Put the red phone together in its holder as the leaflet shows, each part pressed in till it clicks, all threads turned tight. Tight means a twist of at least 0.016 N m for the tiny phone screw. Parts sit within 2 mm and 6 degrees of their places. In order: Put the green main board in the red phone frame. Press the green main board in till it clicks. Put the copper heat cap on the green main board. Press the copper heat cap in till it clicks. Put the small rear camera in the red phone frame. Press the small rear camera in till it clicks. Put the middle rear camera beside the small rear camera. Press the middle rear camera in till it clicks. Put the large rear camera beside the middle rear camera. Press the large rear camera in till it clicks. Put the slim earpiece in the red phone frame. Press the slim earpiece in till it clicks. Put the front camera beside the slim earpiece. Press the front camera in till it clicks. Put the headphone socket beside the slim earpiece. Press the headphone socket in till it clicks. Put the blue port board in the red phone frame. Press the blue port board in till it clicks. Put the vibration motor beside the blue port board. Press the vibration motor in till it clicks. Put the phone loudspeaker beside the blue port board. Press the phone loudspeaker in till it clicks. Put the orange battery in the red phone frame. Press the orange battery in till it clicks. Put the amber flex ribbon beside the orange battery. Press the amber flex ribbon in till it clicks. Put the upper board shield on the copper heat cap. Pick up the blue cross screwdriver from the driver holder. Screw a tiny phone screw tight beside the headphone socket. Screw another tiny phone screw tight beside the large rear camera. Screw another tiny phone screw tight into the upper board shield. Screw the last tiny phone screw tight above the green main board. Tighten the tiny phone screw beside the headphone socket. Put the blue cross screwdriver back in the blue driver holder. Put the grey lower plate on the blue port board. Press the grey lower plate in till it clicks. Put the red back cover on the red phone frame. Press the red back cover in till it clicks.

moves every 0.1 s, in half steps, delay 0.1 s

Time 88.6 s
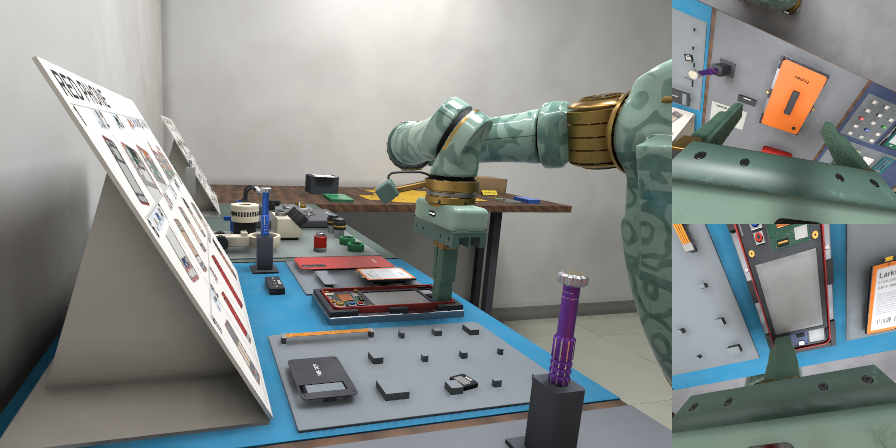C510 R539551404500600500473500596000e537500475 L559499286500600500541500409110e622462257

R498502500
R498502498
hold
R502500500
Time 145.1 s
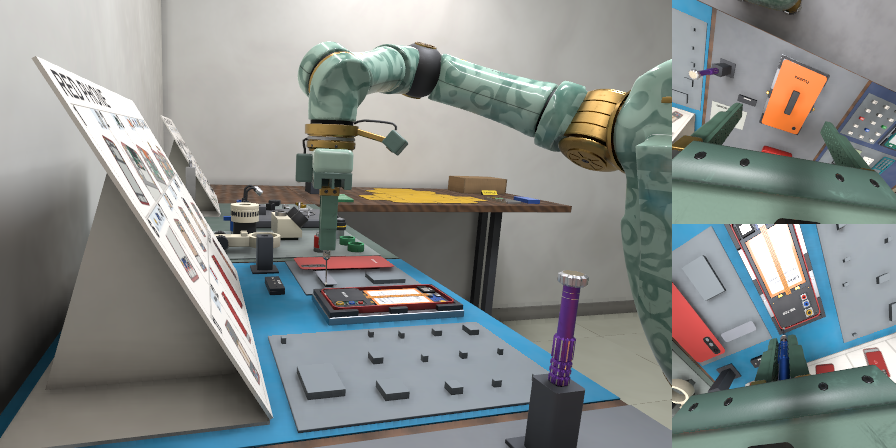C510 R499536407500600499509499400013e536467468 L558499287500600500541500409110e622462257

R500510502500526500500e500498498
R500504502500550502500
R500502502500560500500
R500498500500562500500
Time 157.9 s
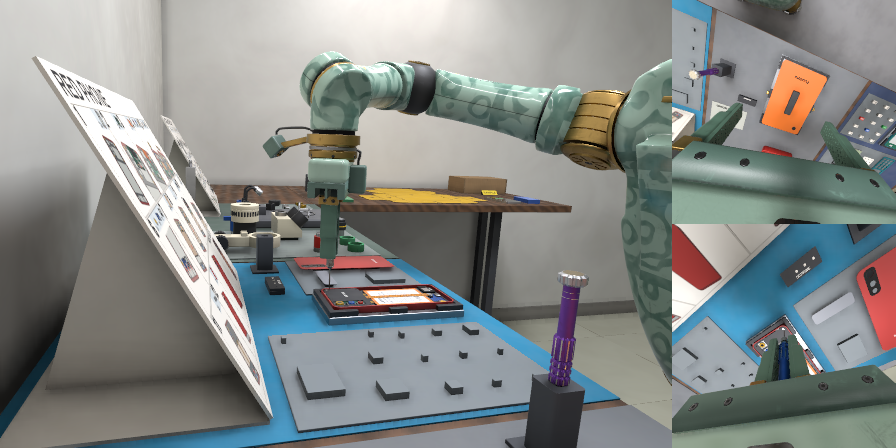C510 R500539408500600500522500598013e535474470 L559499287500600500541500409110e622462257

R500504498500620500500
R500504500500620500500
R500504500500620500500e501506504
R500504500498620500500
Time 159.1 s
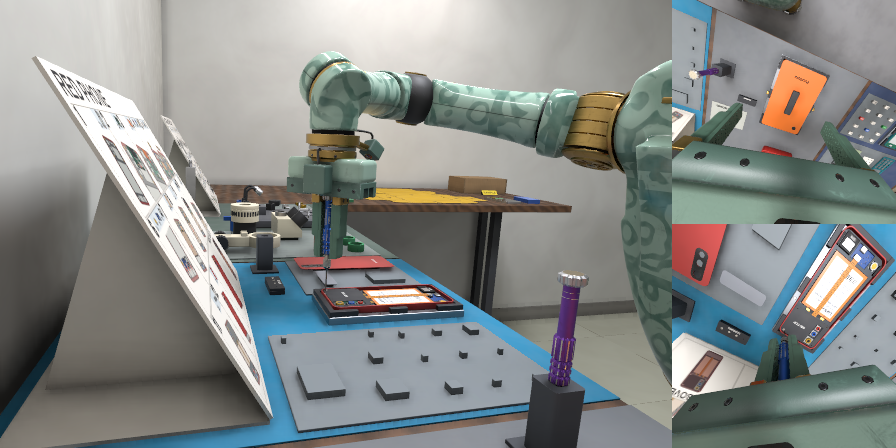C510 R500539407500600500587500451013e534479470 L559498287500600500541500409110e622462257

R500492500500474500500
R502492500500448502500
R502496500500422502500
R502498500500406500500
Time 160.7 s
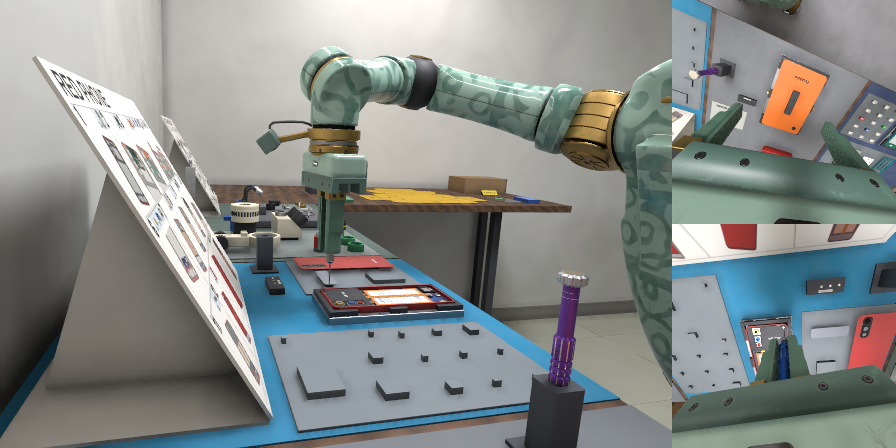C510 R500537408500600500451500587013e535472470 L558498287500600500541500409110e622462257

R500498502500396502500
R500496502500396500500
R500496500500396500500
R500496500500396500500
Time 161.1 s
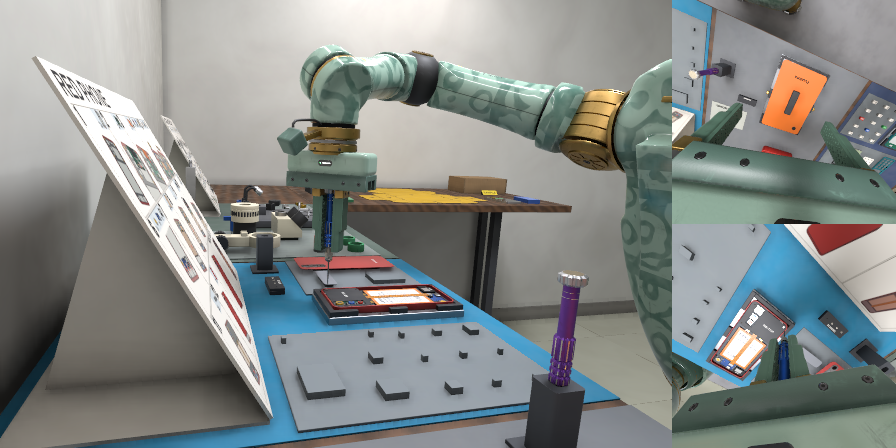C510 R500536408500600500404500527013e536470469 L558499287500600500541500409110e622462257

R500498500500396500500
R502498500500396500500
R502498500500396500500e504488497
R500496500500396500500
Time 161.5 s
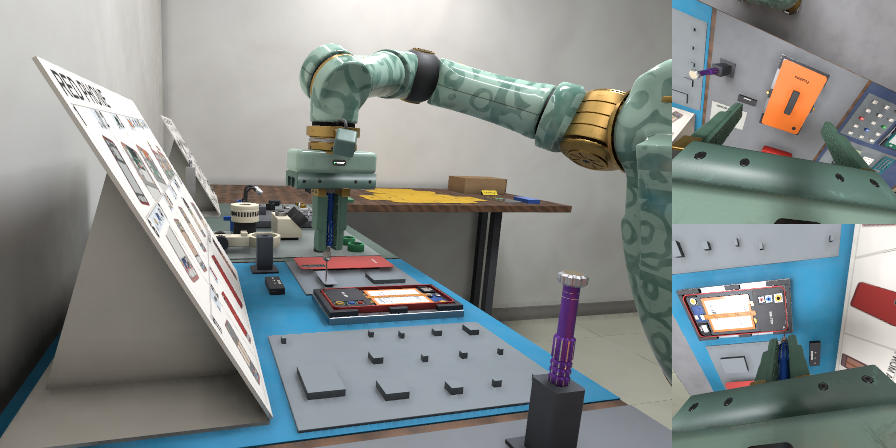C510 R500536408500600500413500451013e536469469 L558499287500600500541500409110e622462257

R500496500500396500500
R500498500500398500500
R500498500500412500500
R502496500500432500500
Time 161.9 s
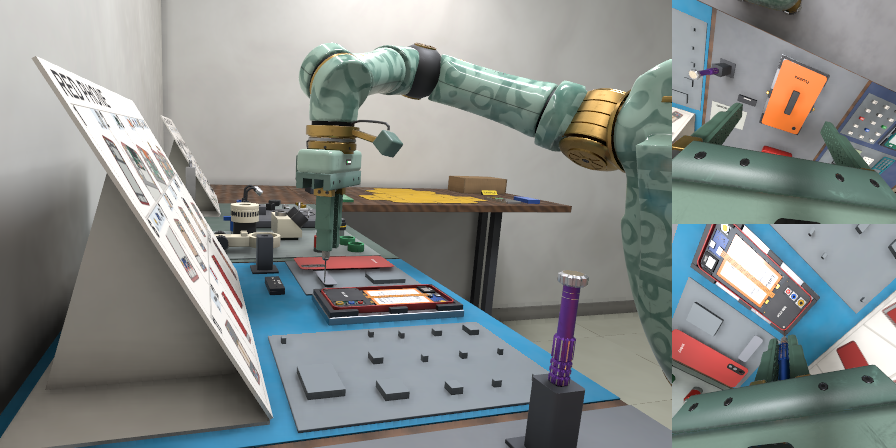C510 R499536408500600500470500405013e536467468 L558499287500600500541500409110e622462257

R502498500500462500500
hold
hold
R500498500500500500500
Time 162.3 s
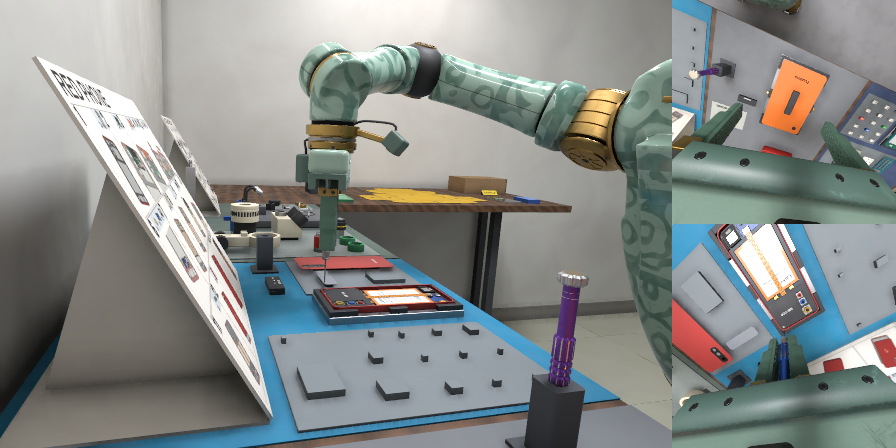C510 R499536408500600500494500400013e536467468 L558499287500600500541500409110e622462257

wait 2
R502506502
R503514504500506500500
R503512504500536500500
R500506502500570500500
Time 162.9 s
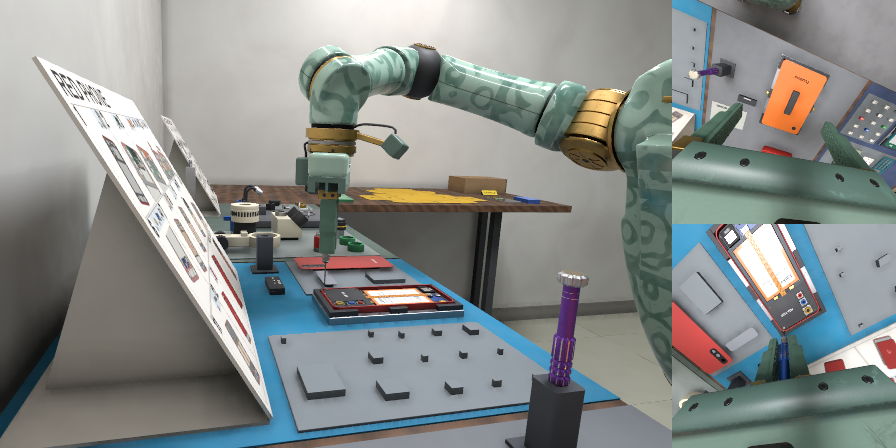C510 R499537408500600500492500400013e536468468 L559499287500600500541500409110e622462257

R500502500500584500500e500502500
R500500500500586502500
R502498500500588502500
R504500499500588500500
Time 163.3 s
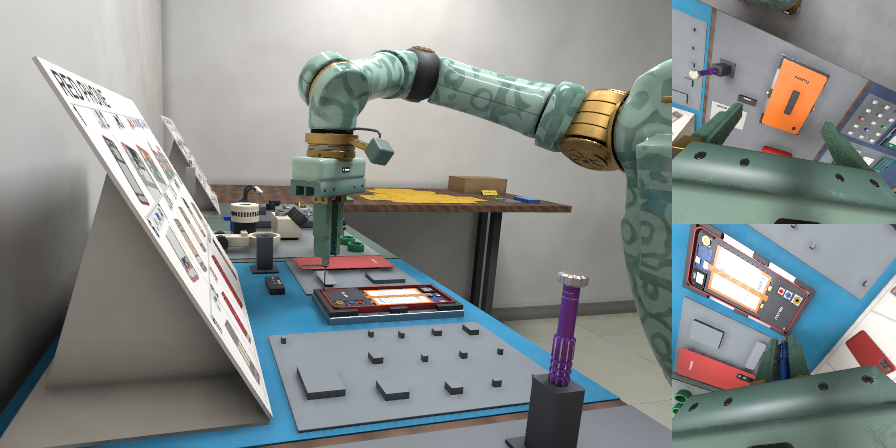C510 R499538408500600500439500421013e536469468 L558499287500600500541500409110e622462257

R504498499500588500500
R502498502500574500500
R502500502498510500500
R500500502500442500500e500494500
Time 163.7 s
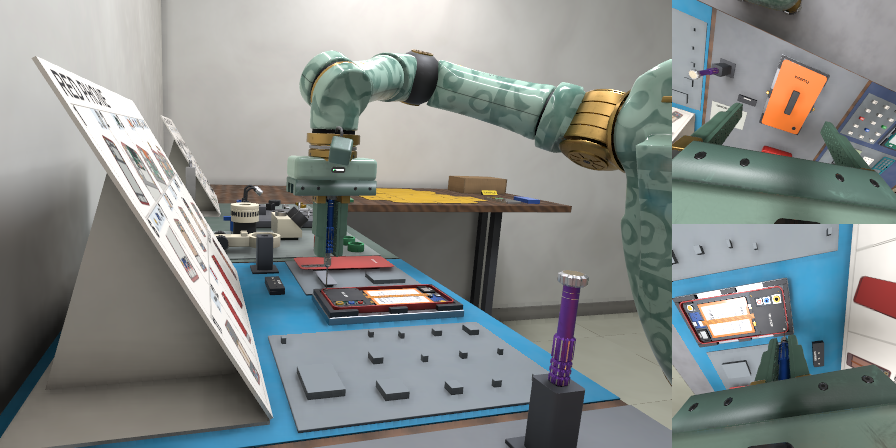C510 R500538408500600500404500471013e535470469 L558499287500600500541500409110e622462257

R500498502500408500500
R498498500500402500500
R500500500500404500500
R500500500500404500500
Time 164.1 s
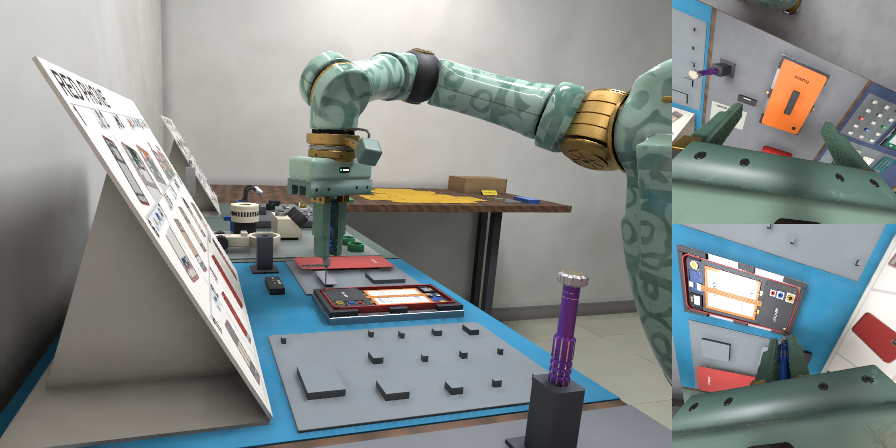C510 R499539408500600500434500424013e536469469 L558499287500600500541500409110e622462257

R502500498500402500500e503486495
R502498498500408500500
R502498500500444500500
R500500502500480500500
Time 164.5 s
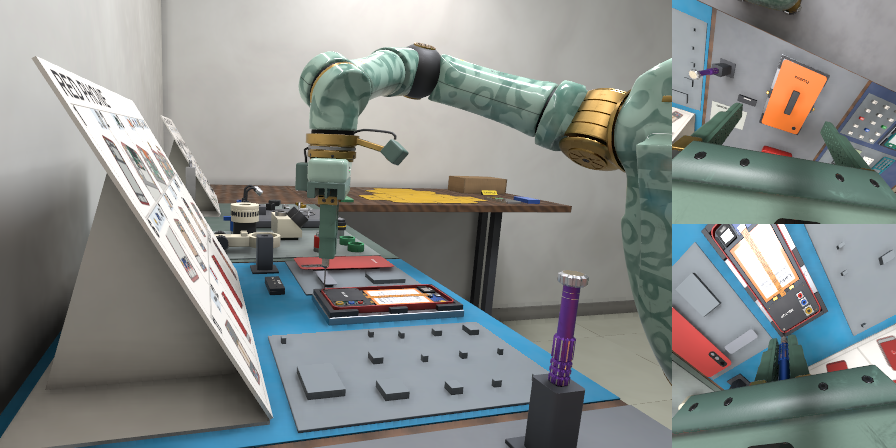C510 R500539408500600500500500400013e536467468 L559499287500600500541500409110e622462257

hold
hold
R500494500
R500488500
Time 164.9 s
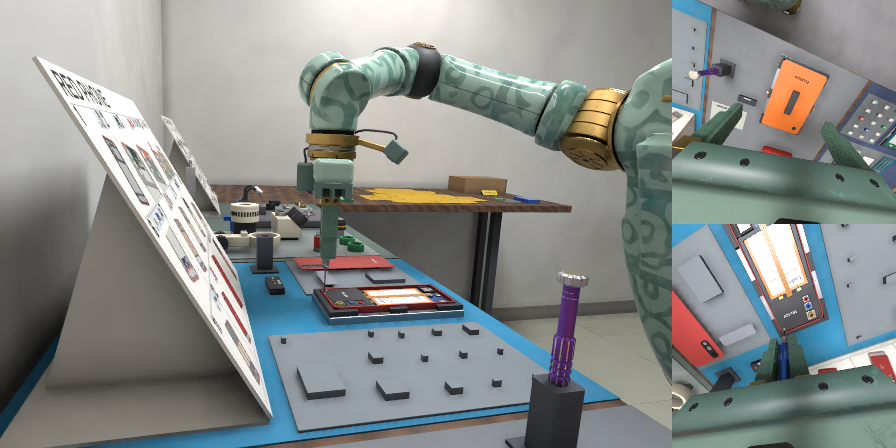C510 R499539408500600500509500400013e536467468 L559499287500600500541500409110e622462257

R502484500
R502484500
hold
hold
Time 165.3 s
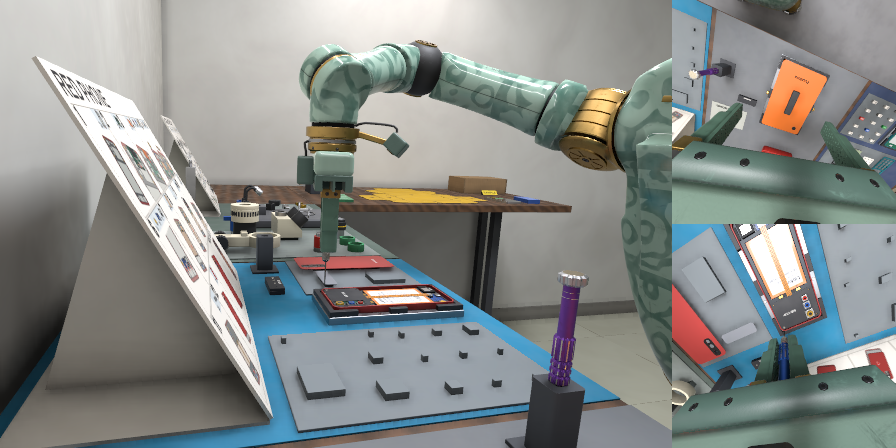C510 R499536408500600500508500400013e536466468 L559499287500600500541500409110e622462257

hold
R502506502
R502512502500506500500
R500512502500540500500
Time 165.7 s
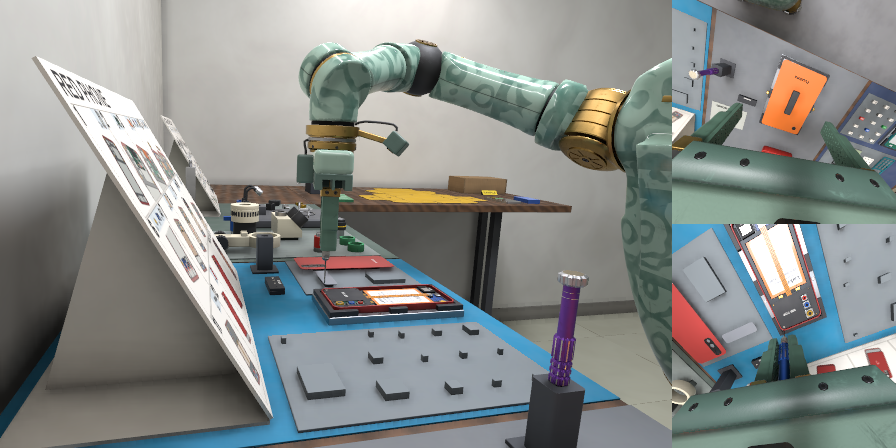C510 R499536408500600500508500400013e536466468 L559499287500600500541500409110e622462257

R500508502500576500500
R500502500500594500500
R502498500500596500500
R502498500500596502500
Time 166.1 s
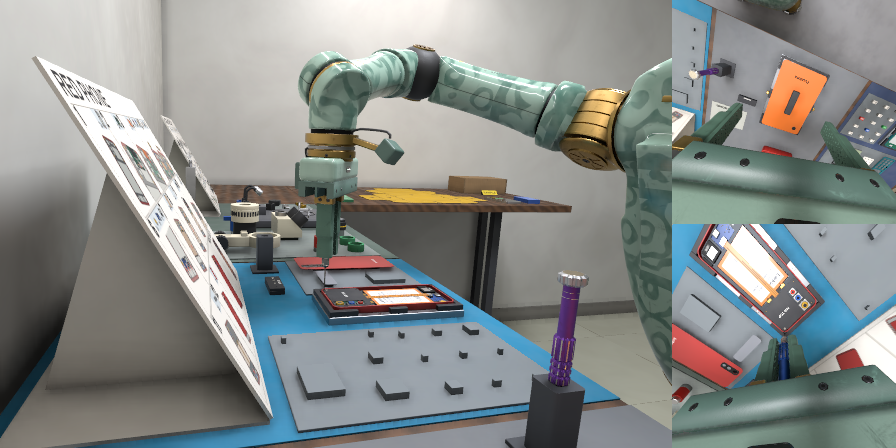C510 R499538408500600500462500408013e536468468 L558499287500600500541500409110e622462257

R502500500500596502500
R504500499500598500500
R504500501500584500500e499500504
R502498502500516500500
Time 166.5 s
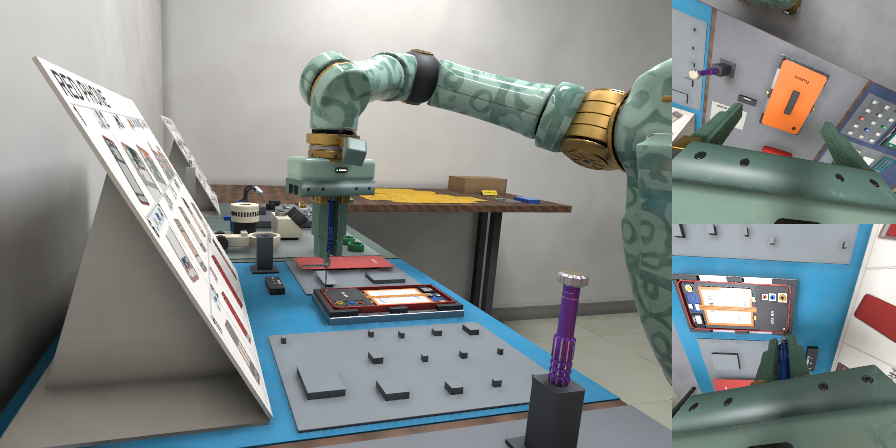C510 R500539408500600500410500456013e535470469 L559499287500600500541500409110e622462257

R500498502500444500500
R498498502500410500500
R498500500500402500500
R500500498500402500500
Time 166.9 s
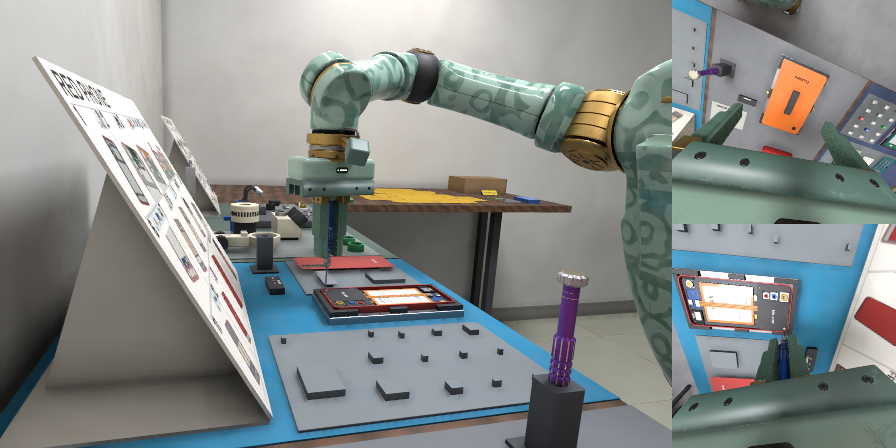C510 R500539408500600500422500437013e536469469 L559499287500600500541500409110e622462257

R500498498500404500500
R500498498500404500500
R502500500500408500500e501490494
R502500502500442500500
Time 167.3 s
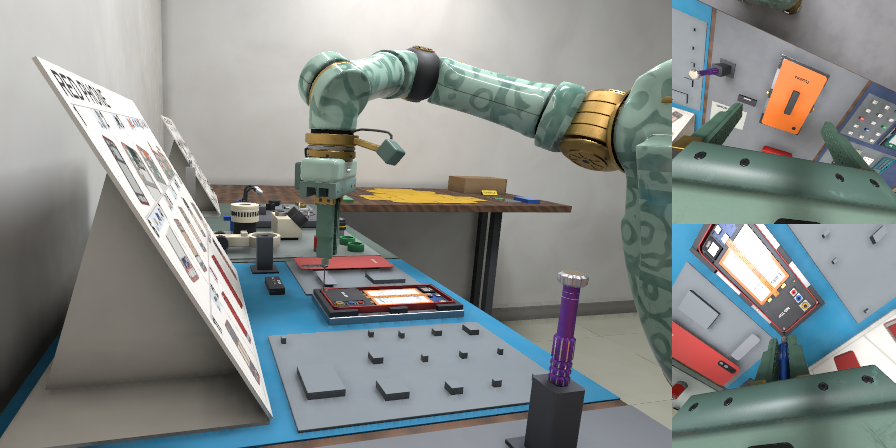C510 R499539408500600500483500401013e536468468 L558499287500600500541500409110e622462257

R502498502500480500500
hold
hold
R502494500500500500500
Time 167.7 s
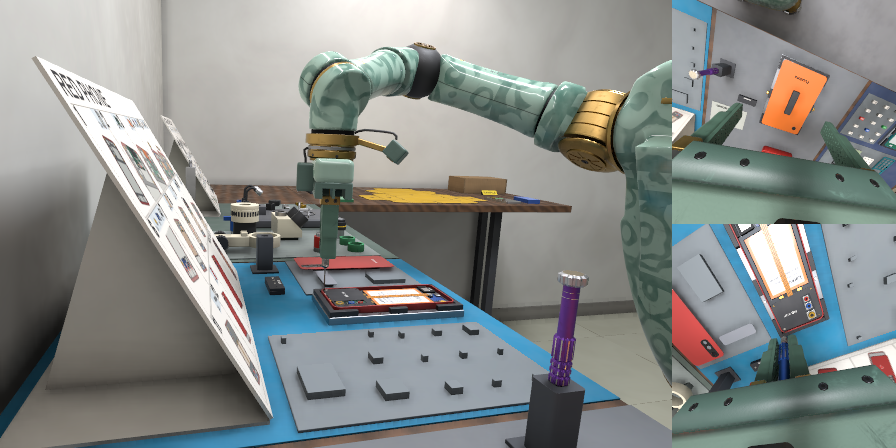C510 R499539408500600500509500400013e536467468 L558499287500600500541500409110e622462257

R502488500
R500484500
R500484500
hold
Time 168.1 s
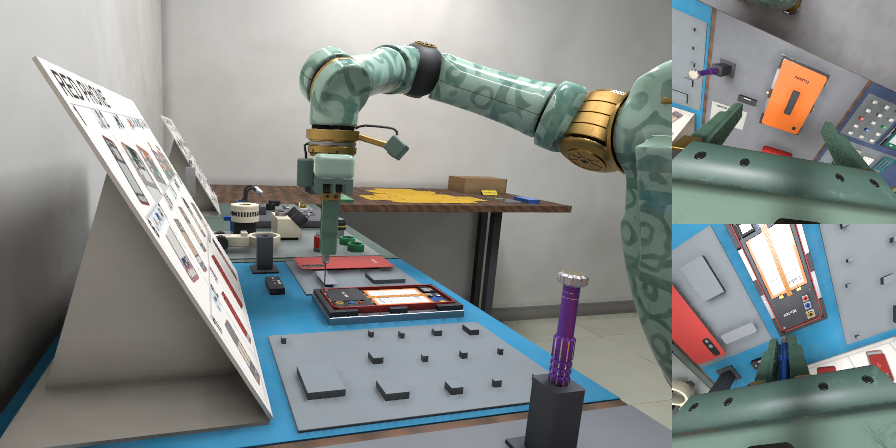C510 R499537408500600500509500400013e536466468 L559499287500600500541500409110e622462257

hold
hold
R502506500
R502514500500506500500
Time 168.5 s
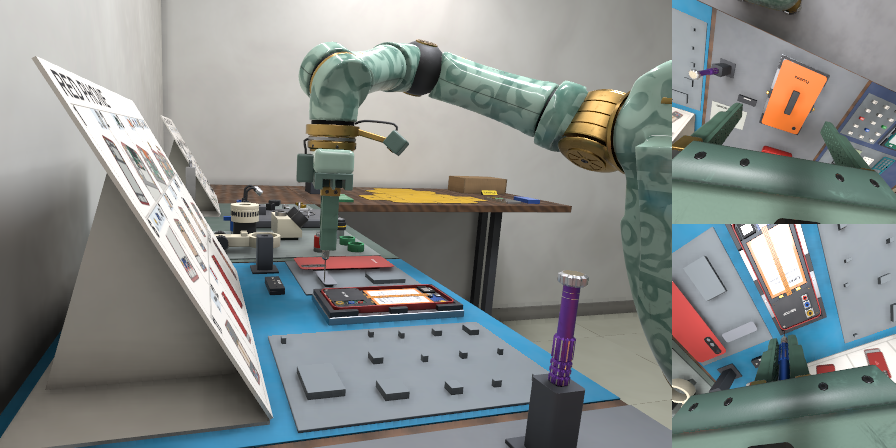C510 R499536408500600500509500400013e536466468 L558499287500600500541500409110e622462257

R500512502500540500500
R500506502500578500500
R500502502500594500500
R500500500500596500500
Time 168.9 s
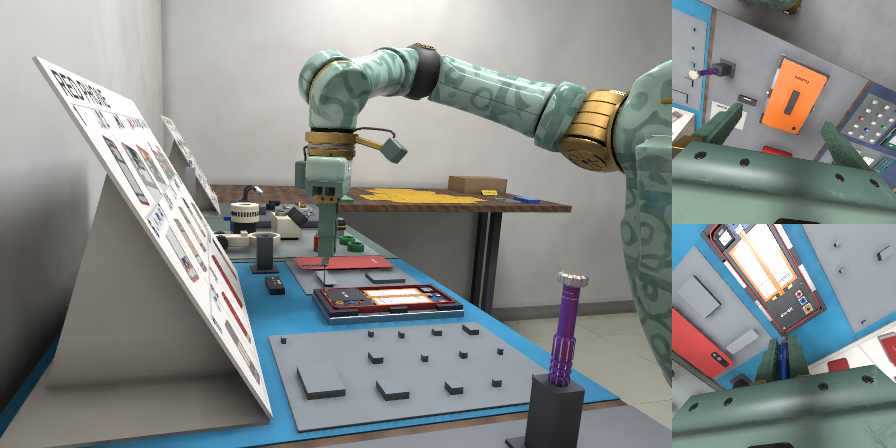C510 R499538408500600500480500402013e536468468 L558499287500600500541500409110e622462257

R502500500500598500500
R502500500500598502500
R504498499500598502500e501500504
R504498501498584500500
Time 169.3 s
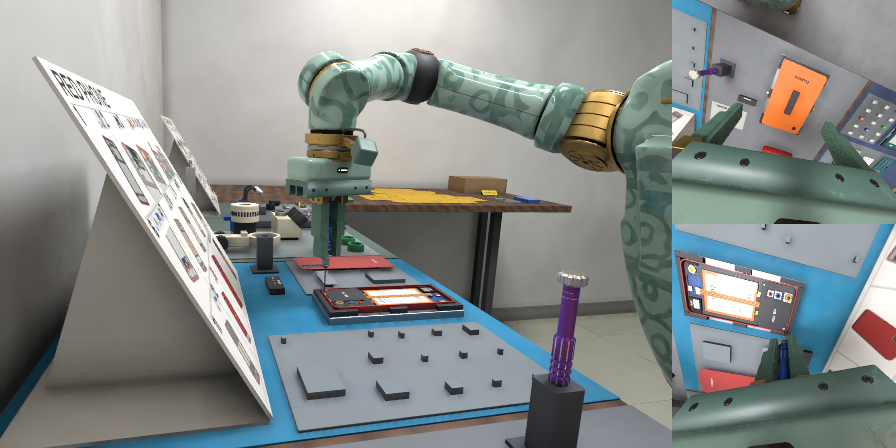C510 R499539408500600500420500441013e535470468 L558499287500600500541500409110e622462257

R502498502498516500500
R500500502500444500500
R500500502500408500500
R500498500500402500500
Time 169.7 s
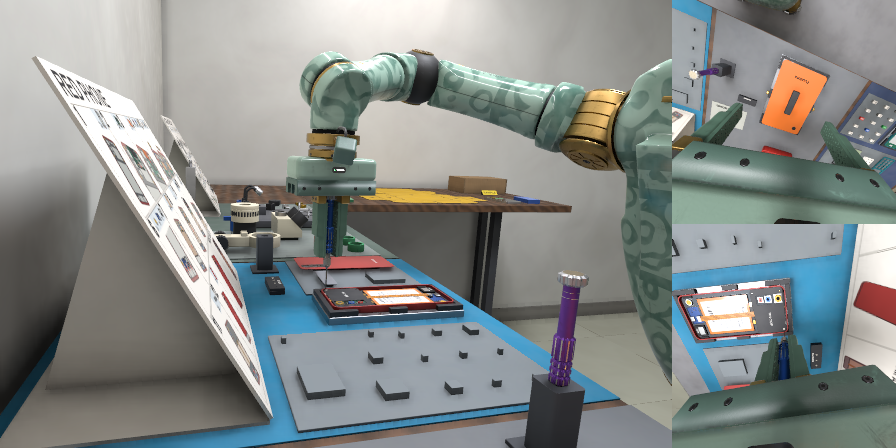C510 R499539408500600500412500453013e536470469 L558499287500600500541500409110e622462257

R500498500500404500500
R500500498500404500500e501488490
R500498498500402500500
R500498500500410500500
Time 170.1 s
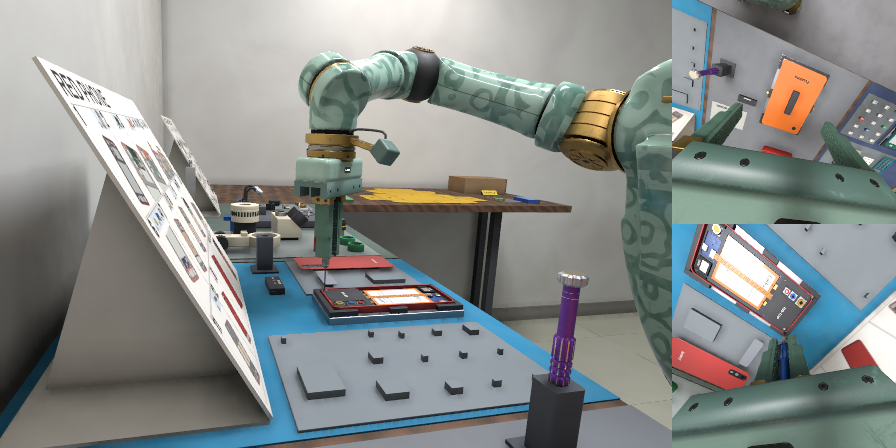C510 R499539408500600499466500406013e536468468 L559499287500600500541500409110e622462257

R500500502500444502500
R502500502500480502500
R502498500500496500500
hold
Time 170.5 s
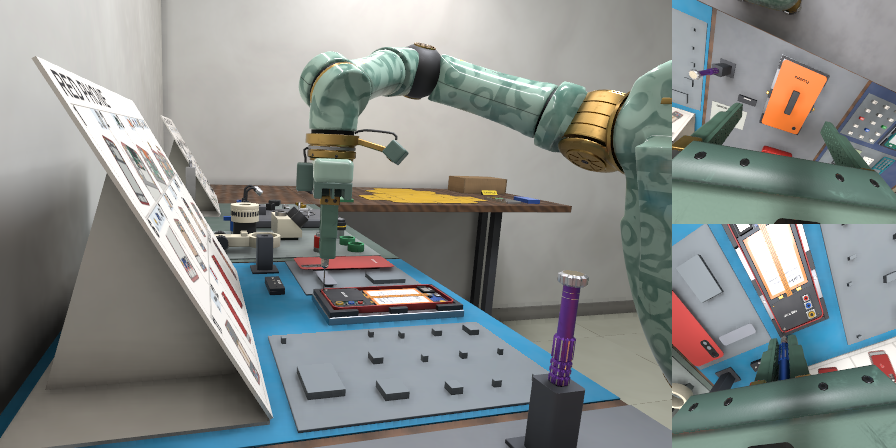C510 R499539408499600500509500400013e536467468 L559498287500600500541500409110e622462257

hold
R502494502
R502488502
R502484500
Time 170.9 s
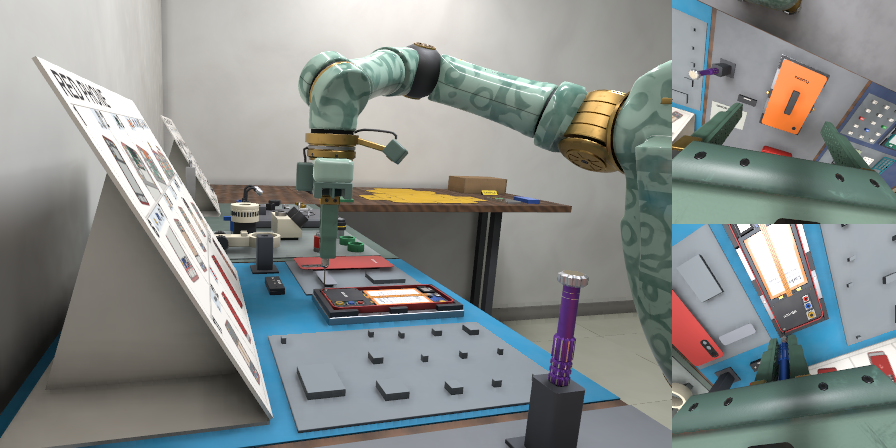C510 R499538408500600500509500400013e536467468 L558499287500600500541500409110e622462257

R500486500
R500490500
hold
hold
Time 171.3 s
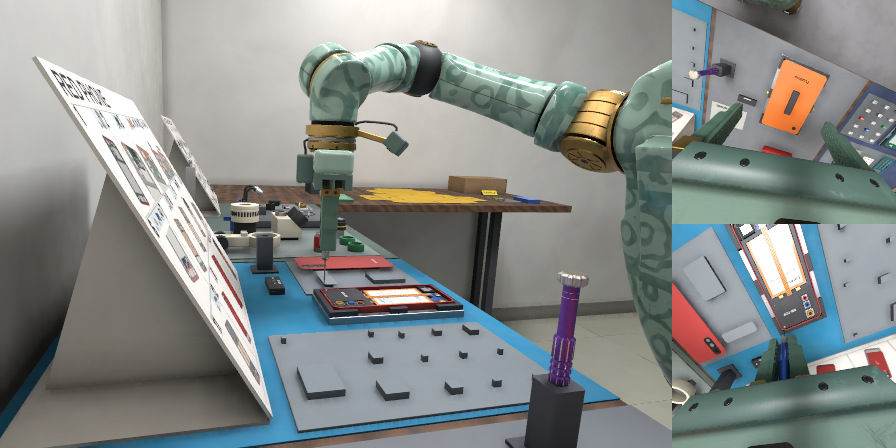C510 R499536408500600500509500400013e536466468 L558499287500600500541500409110e622462257

hold
R502506500
R502514500500506500500
R500512502500540500500
R500506502500578500500
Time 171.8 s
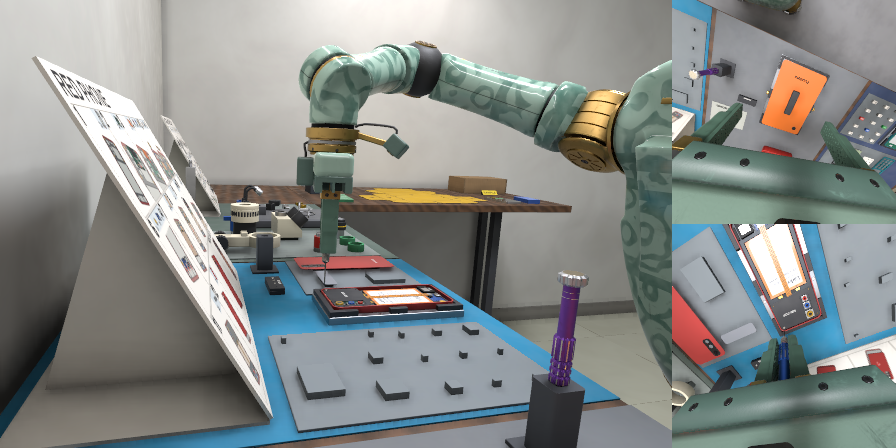C510 R499537407500600500507500400013e536467468 L559499287500600500541500409110e622462257

R502502502500594500500
R502500500500596500500
R502500500500598500500
R502500500500598500500e500500500
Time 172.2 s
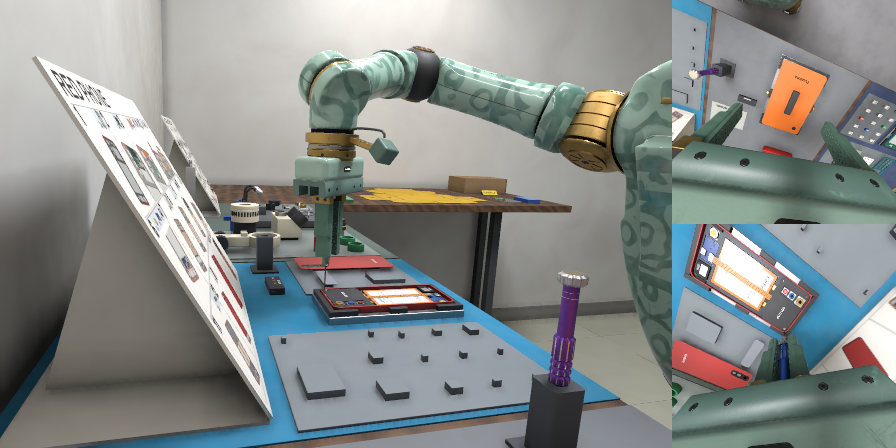C510 R499538408500600500446500416013e536469468 L558499287500600500541500409110e622462257

R502498500500598500500
R502498500500584502500
R502500502500516502500
R502500502500444500500
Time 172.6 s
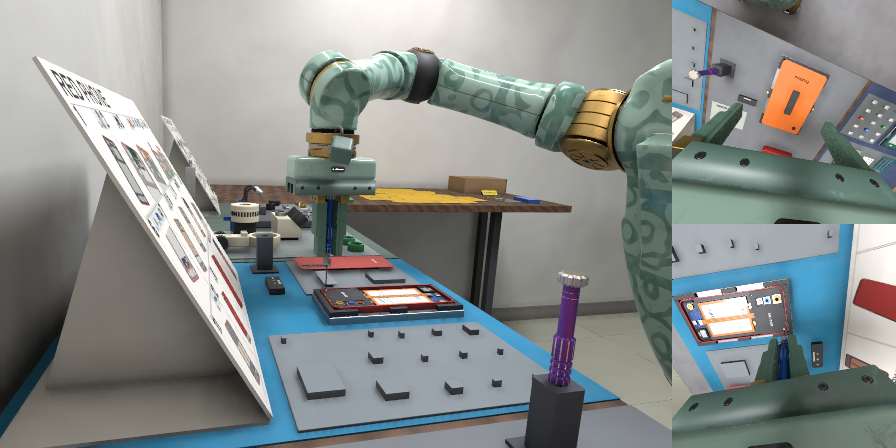C510 R500538408500600500405500470013e535469468 L559499287500600500541500409110e622462257

R500498502500408500500
R498498502500402500500
R498500500500404500500
R500500498500404500500
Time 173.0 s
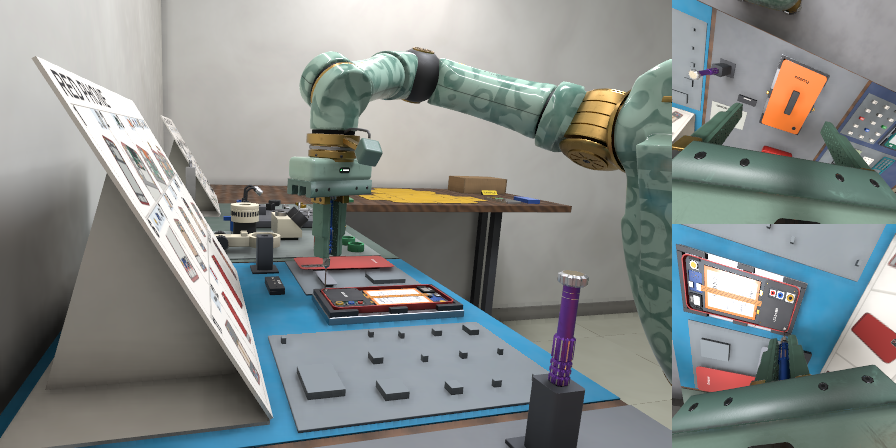C510 R499539408500600500435500424013e536469469 L559499287500600500541500409110e622462257

R500498498500402500500
R500498498500408500500e501490494
R502500500500442500500
hold
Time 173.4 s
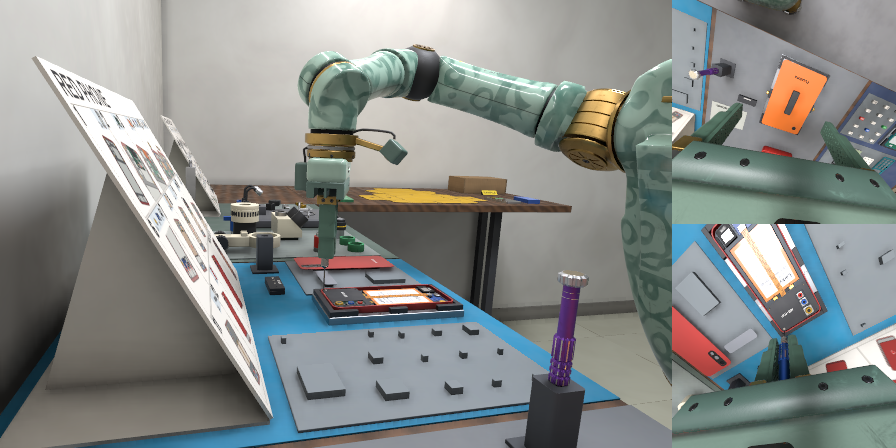C510 R499539408500600500500500400013e536468468 L558499287500600500541500409110e622462257

hold
hold
R502492500
R502488500
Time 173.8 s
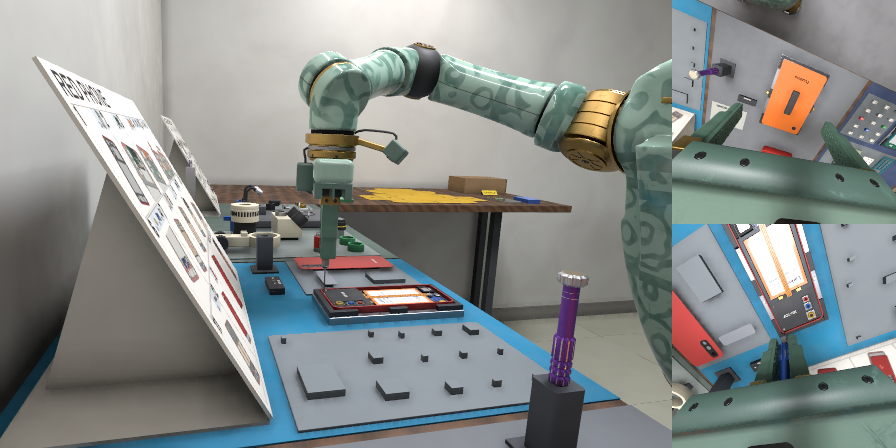C510 R499539408500600500509500400013e536467467 L558499287500600500541500409110e622462257

R500484500
R500486502
hold
R502496500
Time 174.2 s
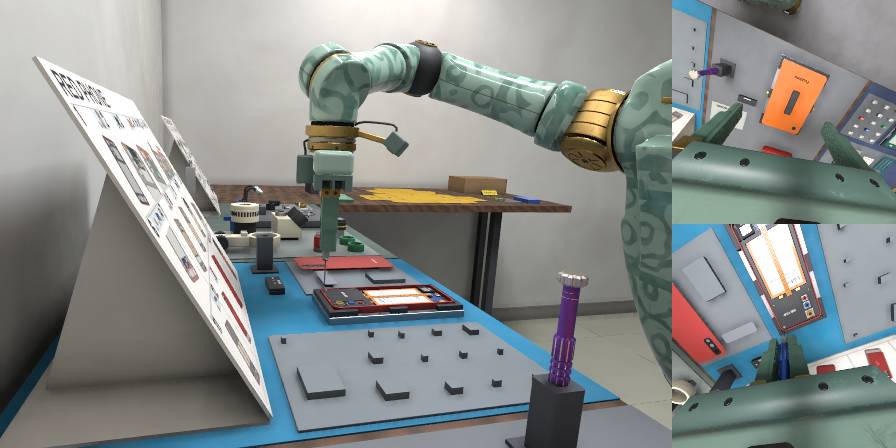C510 R499536408500600500508500400013e536466468 L558499287500600500541500409110e622462257

hold
hold
R500506502
R500512502500506500500
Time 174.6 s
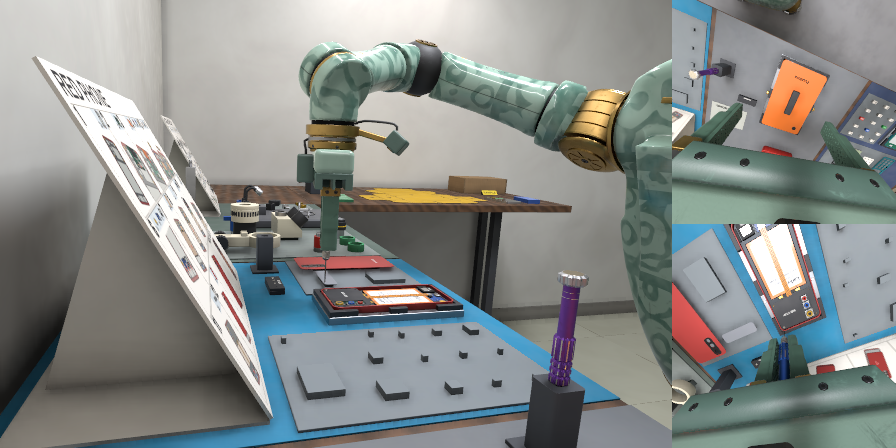C510 R499536407500600500508500400013e536466468 L559499287500600500541500409110e622462257

R500512502500540500500
R500508502500576500500
R502502500500594500500
R502498500500598502500
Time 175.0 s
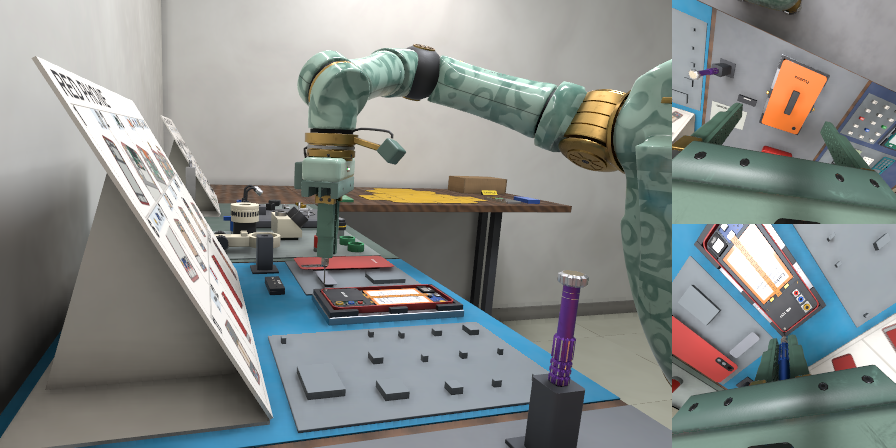C510 R499538408500600500471500404013e536468468 L558499287500600500541500409110e622462257

R502500500500596502500
R502500500498596500500e500504502
R502498500498598500500
R504498501500584500500
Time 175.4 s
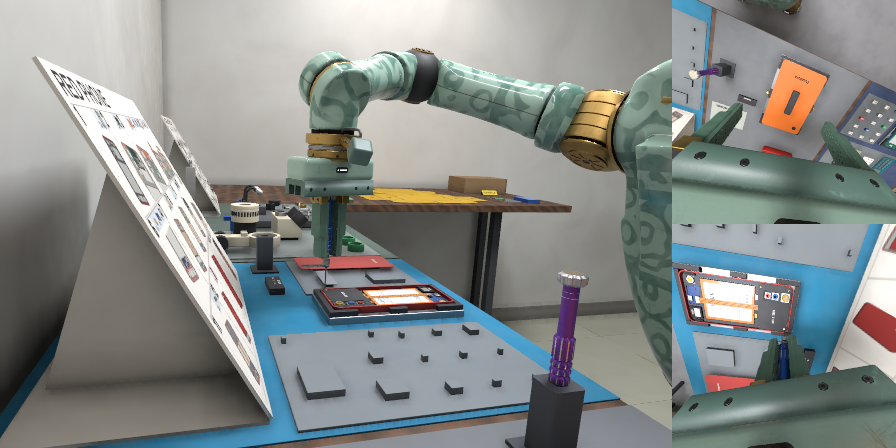C510 R499538408500600500415500448013e535469468 L558499287500600500541500409110e622462257

R504500501500516500500
R500500502500444500500
R498498502500410500500
R498498500500404500500
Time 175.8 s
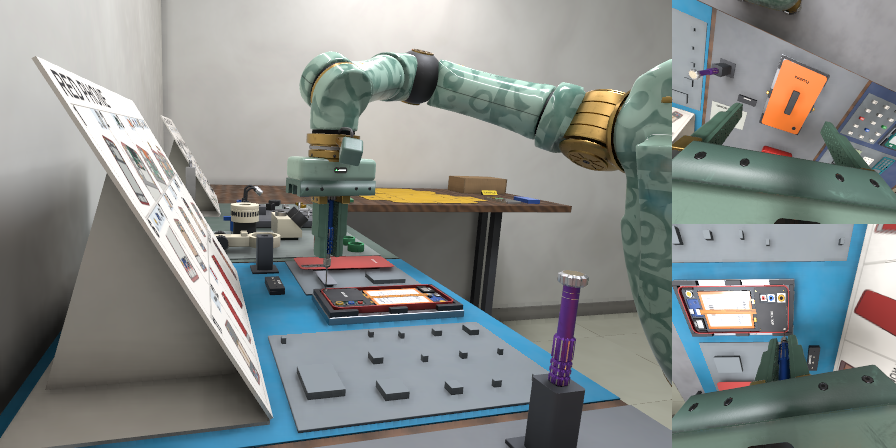C510 R500539408500600500417500445013e536470469 L558499287500600500541500409110e622462257

R500500500500402500500e501490492
R500500498500402500500
R502498498500402500500
R502498500500410500500
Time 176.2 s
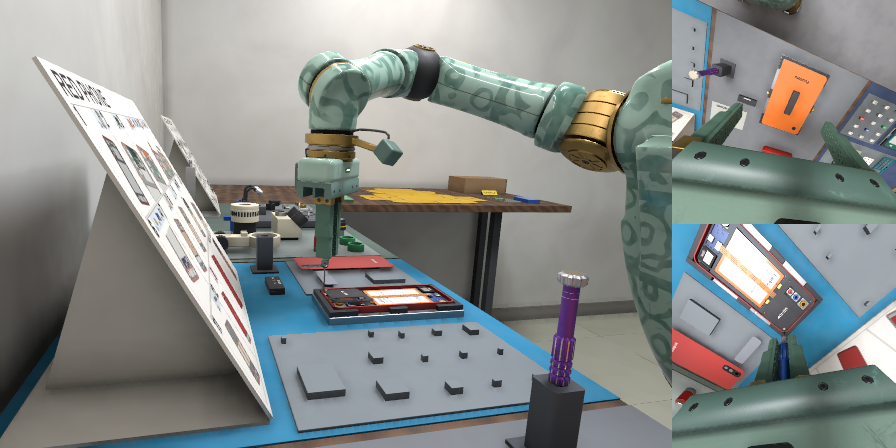C510 R499539408500600500475500403013e536468468 L559499287500600500541500409110e622462257

R502498500500444500500
R502498500500480500500
R500498500500496500500
hold
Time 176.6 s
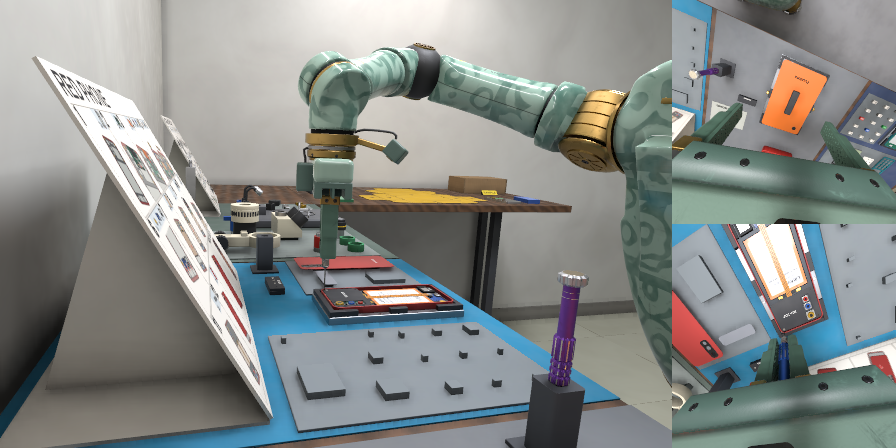C510 R499539407500600500509500400013e536468468 L558499287500600500541500409110e622462257

hold
R502500502500550502500
R500502502500598502500
R500502502500616500500e501504504
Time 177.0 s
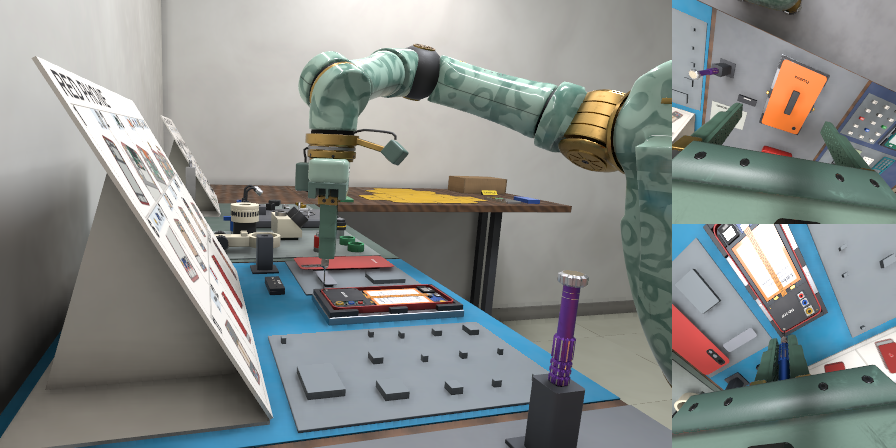C510 R499539408499600500484500401013e536468468 L559499287500600500541500409110e622462257

R500502500500618500500
R502504500500618500500
R502504500500618500500
R502504502500618500500
